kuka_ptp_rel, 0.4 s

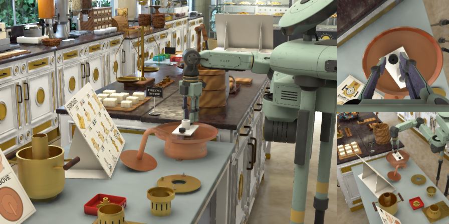R joints 74 113 -77 108 -64 94 142, 655 -112 137, 2 0 -100, -97 25 -1, 34. Torso joints 552. Base. Camera -338 1616 668, 52 -82 -25, -84 -54 0

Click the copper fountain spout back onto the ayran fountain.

PTP_REL {A1 -1.79, A2 -3.54, A3 8.68, A4 -2.25, A5 -1.51, A6 7.40, A7 -43.91}
GRIP(59.8)
